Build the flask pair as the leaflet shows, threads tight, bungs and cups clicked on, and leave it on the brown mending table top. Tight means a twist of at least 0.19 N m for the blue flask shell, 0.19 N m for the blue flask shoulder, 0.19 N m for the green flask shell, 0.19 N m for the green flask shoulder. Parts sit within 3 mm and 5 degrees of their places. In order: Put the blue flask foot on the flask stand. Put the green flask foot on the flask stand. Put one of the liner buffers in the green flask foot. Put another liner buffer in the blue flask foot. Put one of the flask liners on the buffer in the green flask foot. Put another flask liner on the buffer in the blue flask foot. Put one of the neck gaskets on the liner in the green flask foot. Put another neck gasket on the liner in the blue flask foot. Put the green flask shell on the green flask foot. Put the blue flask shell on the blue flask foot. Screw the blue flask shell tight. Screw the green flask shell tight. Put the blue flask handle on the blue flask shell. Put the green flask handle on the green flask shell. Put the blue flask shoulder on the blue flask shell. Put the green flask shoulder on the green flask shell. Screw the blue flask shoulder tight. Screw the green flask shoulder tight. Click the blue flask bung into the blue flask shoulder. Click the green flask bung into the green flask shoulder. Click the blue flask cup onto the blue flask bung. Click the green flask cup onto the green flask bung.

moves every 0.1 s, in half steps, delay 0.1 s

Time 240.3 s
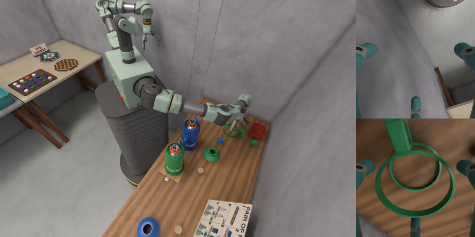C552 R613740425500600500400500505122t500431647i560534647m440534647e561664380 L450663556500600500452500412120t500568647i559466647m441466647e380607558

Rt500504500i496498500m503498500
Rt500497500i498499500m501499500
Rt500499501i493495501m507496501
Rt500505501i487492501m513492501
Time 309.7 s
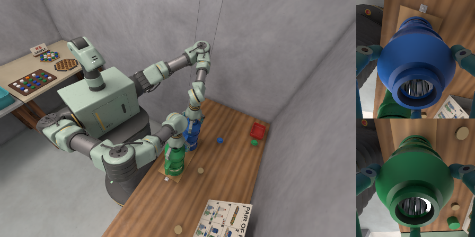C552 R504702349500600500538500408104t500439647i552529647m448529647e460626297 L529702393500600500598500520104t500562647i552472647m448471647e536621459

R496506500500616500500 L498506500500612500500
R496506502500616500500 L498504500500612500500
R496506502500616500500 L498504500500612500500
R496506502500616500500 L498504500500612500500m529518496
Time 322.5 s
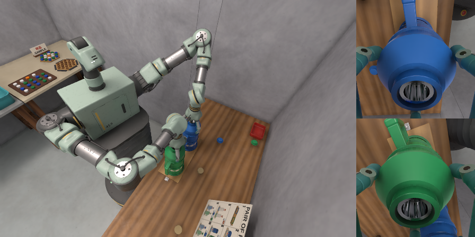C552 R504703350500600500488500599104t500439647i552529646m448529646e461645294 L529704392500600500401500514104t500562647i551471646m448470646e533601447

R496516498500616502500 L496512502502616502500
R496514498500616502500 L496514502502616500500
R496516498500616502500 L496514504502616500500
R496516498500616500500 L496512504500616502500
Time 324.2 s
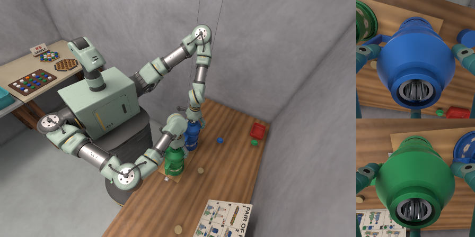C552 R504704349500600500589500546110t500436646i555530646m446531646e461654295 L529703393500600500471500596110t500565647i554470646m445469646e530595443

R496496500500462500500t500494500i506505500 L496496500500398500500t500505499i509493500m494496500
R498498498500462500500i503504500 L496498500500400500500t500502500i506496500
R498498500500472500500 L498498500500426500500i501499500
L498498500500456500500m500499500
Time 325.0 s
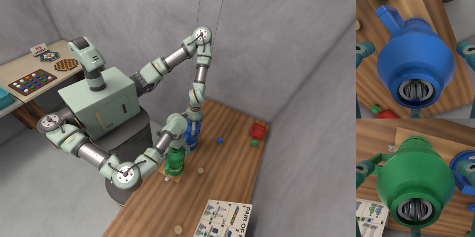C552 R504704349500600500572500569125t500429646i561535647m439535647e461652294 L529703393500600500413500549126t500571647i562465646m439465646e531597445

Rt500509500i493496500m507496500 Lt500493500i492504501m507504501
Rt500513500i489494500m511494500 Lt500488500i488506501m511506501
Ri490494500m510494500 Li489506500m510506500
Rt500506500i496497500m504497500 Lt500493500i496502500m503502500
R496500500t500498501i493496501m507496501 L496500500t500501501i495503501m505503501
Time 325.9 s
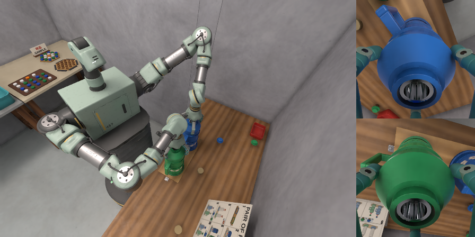C552 R504704349500600500572500569104t500439647i553529647m448529647e461652294 L529703392500600500413500549104t500562647i551471647m448470647e532597445

Li459524490
Rt500530497i457477490m543477490 Lt500470497m542524490
Rt500528498i459478491m541478491 Lt500472498i461523491m540523491
R496518498t500525499i462479493m538479493 Lt500474499i463521493m538521493
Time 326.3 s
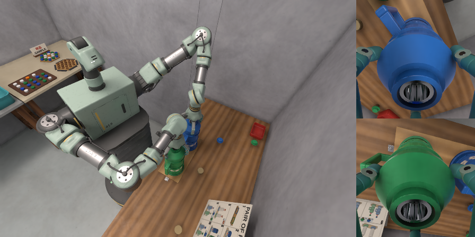C552 R504704349500600500572500569104t500440647i552529646m448529647e461652295 L529704392500600500413500550104t500561647i550471647m448470647e532598444

R496522498t500523499i464480494m536480494 L496518502t500476499i466520494m536520494
R496522498500504500500t500522499i465481494m534481494 L496520502500512500500t500477500i467519495m534519495
R496520498500512500500t500521499i466482495m533482495 L496516502502540500500t500478499i468518495m533518495
R496518498500520500500t500521500i467482496 L498514504502566500500t500479500i469518496m532518496
R496516498500526502500t500520500i468483496m532483496 L498512504502582500500i470518496
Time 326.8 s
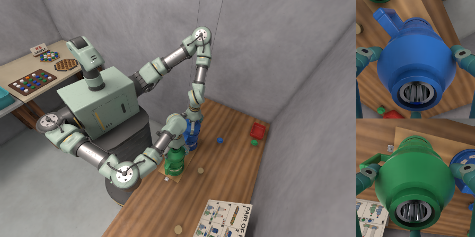C552 R504704350501600500574499567104t500439647i553528646m448529647e461652295 L529704392500600500419500559104t500561647i550470647m447470647e532598444

R496516498500526502500i468484496m531483496 L498512504500574502500t500480500i471518496m532517496
L496512504500550500500
hold
hold
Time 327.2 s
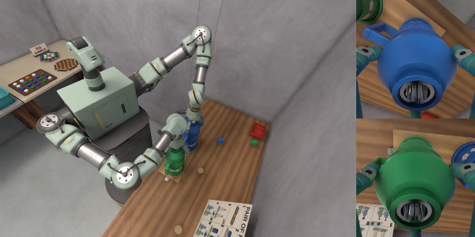C552 R504704349500600500581500558104t500439647i554528646m449530646e461653295 L529704392500600500446500584104t500562647i550471647m447471647e531595442

hold
L498512504500504500500
L498512504500532500500
L498512504502564500500
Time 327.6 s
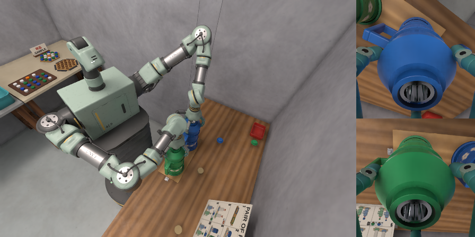C552 R504704349500600500582499558104t500439647i554528646m449530646e461653295 L529704392501600500448500586104t500562647i550471647m447471647e531595442

L498512504502566500500
hold
hold
hold
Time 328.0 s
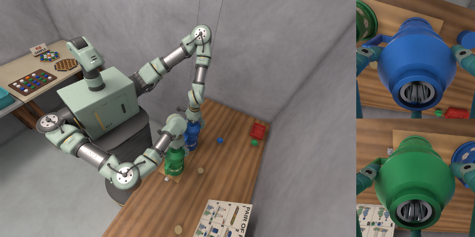C552 R504704349501600501582499558104t500439647i554528646m449530646e461653295 L529704392500600500475500597104t500562647i550470646m447471647e531594440

Lt500480500i472517497m531516497
hold
R496512500t500511501i482491500m517490500 L498508502t500489501i484510500m517509500
R496504500t500501500i498499500m502499500 L498502502t500499500i498501500m502501500
R494502500t500499500i501501500m499501500 L498498504t500501500i501499500m499499500
Rt500498500i502501500m498501500 Lt500502500i502499500m498499500
R494500500t500496500i502501501m497501501 L498498502500502500500t500503500i503499500m498499500
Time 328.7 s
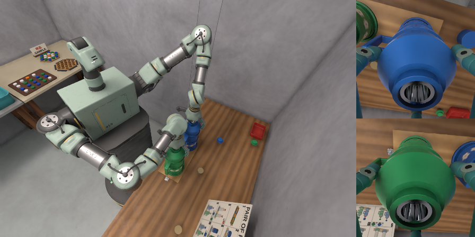C552 R504704349500600500582500557108t500438647i555529646m448531646e461653295 L529704392500600501476500597108t500563647i551469646m445470646e531594440

Rt500493500i505504501m494503501 Lt500506500i506497501m495497501
R496482500t500492500i506505500m492504500 L494486500500498500500t500507499i510495500m494495500
R496452500500498498500t500495500i504505500 L494464500500490500500t500505500i507497500
R490420496500496498500i501503500 L498436498500480500500t500502500
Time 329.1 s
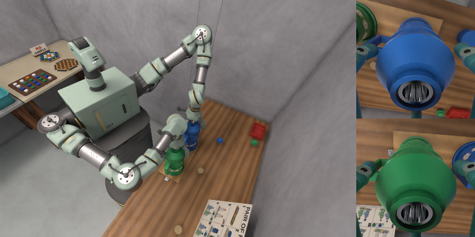C552 R504704349499600500582500557121t500431647i560532647m441534647e461653294 L529704393500600501477499597121t500569647i559465647m440467647e530593441

R477396487500492500500 L500410494500470500500
R451402470498492500500 L509408478500466500500e473476527
R422436448498492500500 L524428453500464500500m500499500e498492494
R405474435500492500500 L533462435500468500500e524510465
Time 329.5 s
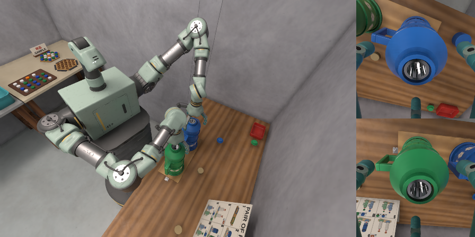C552 R502690348500600500580500560126t500428647i562535647m438536647e460643292 L530692392500600500464500593126t500572647i562464647m439465646e524588445

R411500436500494502500 L537488434500472500500e534520452
R430506451 L529500447500480500500e532524461
R459504474500498502500 L515502471
L504500490
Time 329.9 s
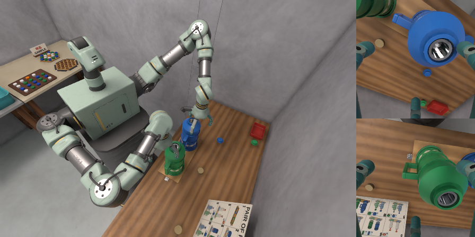C552 R488688337500600500578500563126t500428647i562535647m438536647e451642280 L535688382500600501449499586126t500572647i562464647m439465646e528590440

hold
hold
hold
L496498498500500500500
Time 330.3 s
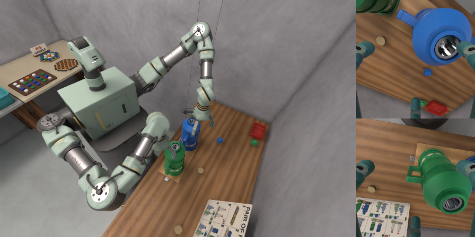C552 R486688337500600500578500563126t500428647i562535647m438536647e450643278 L536688381500600500447500585126t500572647i562464647m439465646e529591439

hold
R496500498
R498500498
hold
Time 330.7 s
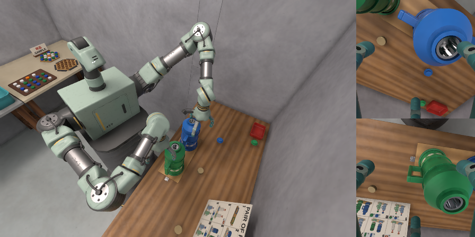C552 R486688336500600500578500563126t500428647i562535647m438536647e449643278 L536688380500600500447500585126t500572647i562464647m439465646e529591439

hold
hold
hold
B497503495
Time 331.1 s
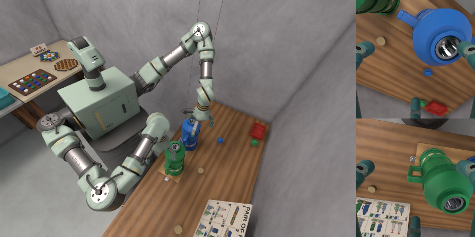C552 R486688336500600500578501563126t500428647i562535647m438536647e449643278 L536688380500600500447500585126t500572647i562464647m439465646e529591439

B492510486
B486518475
B480527464
R498496510 B475534454
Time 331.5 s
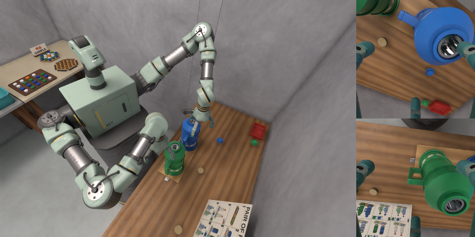C552 R484689338500600500581500559126t500428647i562535647m438536647e446643282 L536688379500600501451499587126t500572647i562464647m439465646e531591440

B470542445
B466547438
B463553431
B461556425
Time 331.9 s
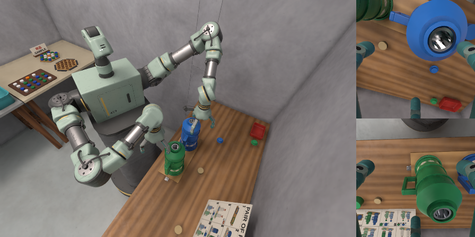C552 R479688349500600500589500546126t500428647i562535647m438536647e434643297 L538688382500600500465500594126t500572647i562464647m439465646e542591442

L500498500 B459559422
B458561420
B458561420
B458560421
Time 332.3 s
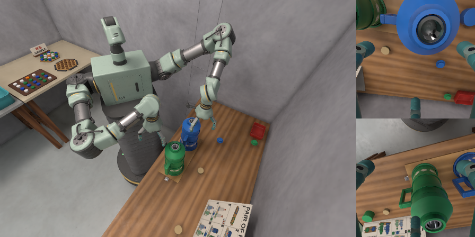C552 R476688364500600500597500525126t500428647i562535647m438536647e420643322 L540688383500600500487500599126t500572647i562464647m439465646e556591440

B460557425
B462554430
B466549436
B469543443
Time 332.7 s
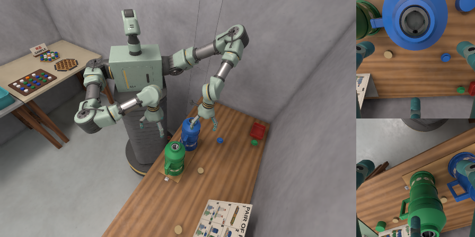C552 R476688379499600500600501504126t500428647i562535647m438536647e413643350 L543688384500600500507500600126t500572647i562464647m439465646e571591436

B474536452
B479528462
B485520473
B491511484
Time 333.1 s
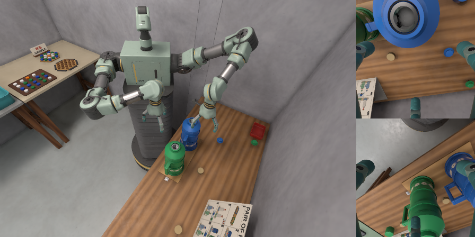C552 R478688387499600500600501492126t500428647i562535647m438536647e411643369 L545688384500600500520500598126t500572647i562464647m439465646e579591431

hold
hold
hold
hold
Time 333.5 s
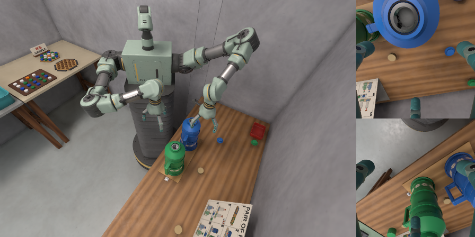C552 R477688388500600500599500490126t500428647i562535647m438536647e410643373 L544688384500600500522500598126t500572647i562464647m439465646e581591430

hold
L521518513500480500500t500497500i498501500m502502500
L539538518500460500500t500489500i491506500m510506500
L557560523500438500500t500488500i490506500m511506500
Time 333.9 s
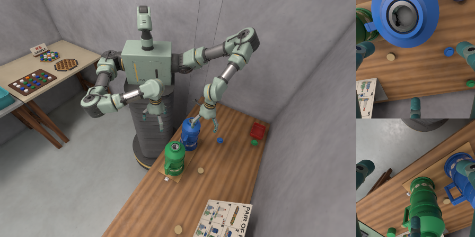C552 R478688388499600500599501490126t500428647i562535647m438536647e411643373 L546689384500600500517500598123t500570647i561465647m440466646e581591431

L567572527500428500500t500491500i490506500m511506500
L573578529500424498500t500495500i489506500m511506500
L575580532500422498500t500496500i489506500m511506500
L575580532498422498500t500495500i489506500m511506500
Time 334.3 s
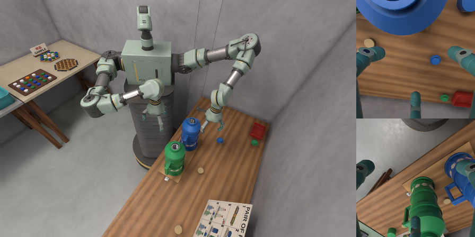C552 R478688388500600500599500490126t500428647i562535647m438536647e411643373 L557701388499600501478499598094t500558647i547473647m454473647e588598434

L575580532498420498500t500493500i490506500m510506500
L573582529498420498500t500491500i490506500m510506500
R496498502 L573582529500420498500t500491500i490506500m509506500
L573582529500422498500t500489500i496502500m504503500
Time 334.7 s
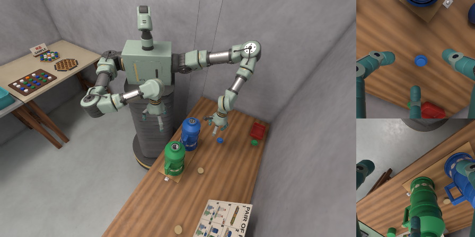C552 R478688388500600500599500490126t500428647i562535647m438536647e411643373 L570715393500600500438500578069t500549647i535480647m466480647e595608439

L571584529500422500500t500488500i495502500m504502500
L569586529500422500500i499500500m501500500
L565586527498422500500t500493498i488507497m512507497
L549578522498432498500t500497500i498501500m501501500
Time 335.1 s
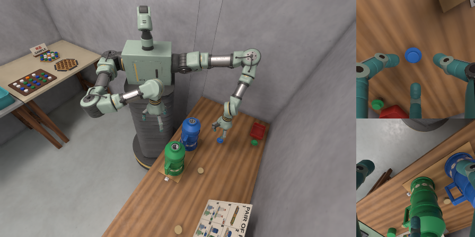C552 R477688388500600500599500490126t500428647i562535647m438536647e410643373 L581729397499600500410499543054t500536647i530482647m471483647e601620444

L533568518500444498500t500491498i490506497m509505497
L516542511500464498500t500499501i504498501m495497501
L506520506
hold
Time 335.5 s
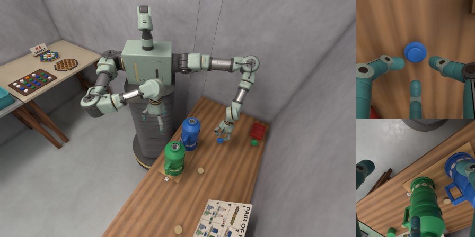C552 R477688388499600500599501490126t500428647i562535647m438536647e410643373 L587740399500600501401500514042t500531646i524486645m475486645e604632447

hold
hold
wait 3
L500494504
hold
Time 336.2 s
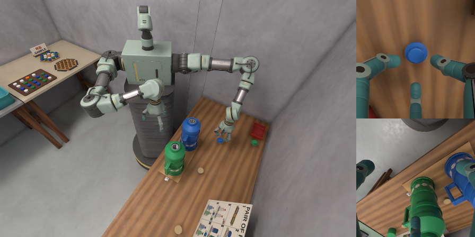C552 R477688388499600500599501490126t500428647i562535647m438536647e410643373 L587741399500600500401500513050t500533647i528483646m471483646e604632447

hold
hold
L496522502
L494546500
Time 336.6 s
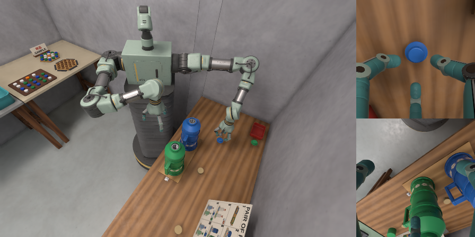C552 R477688388500600500599500490126t500428647i562535647m438536647e410643373 L587741399500600500401500513050t500533647i528483646m471483646e604632447

L494566500
L496564500
L496544500
hold
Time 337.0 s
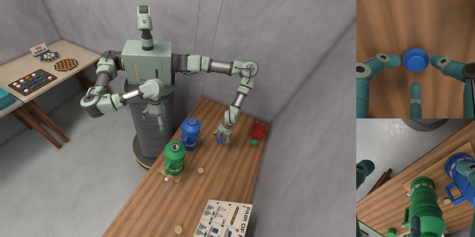C552 R477688388499600500599501490126t500428647i562535647m438536647e410643373 L587750399500600501401500513050t500533647i528483646m471483646e603637441

hold
L498496504
hold
hold
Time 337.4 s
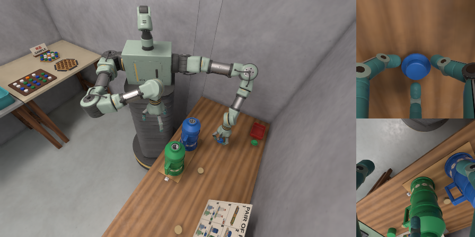C552 R477688388500600500599500490126t500428647i562535647m438536647e410643373 L587753399500600500401500513050t500533647i528483646m471483646e603638439

Lt500491500i493504500m507504500
Lt500488500i490506500m510506500
Lt500488500i490506500m510506500
Lt500494500i496503500m504502500
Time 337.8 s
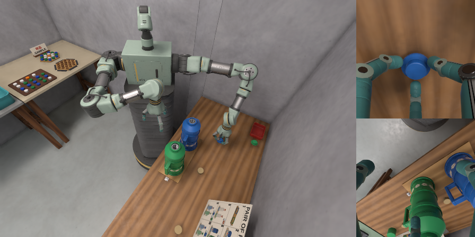C552 R477688388500600500599501490126t500428647i562535647m438536647e410643373 L587753399500600500401500513037t500526647i523486647m476486646e603638439

Lt500499500i500501500m504502500
Lt500496498i494504497m504503498
Lt500491496i489507495m509506496
hold
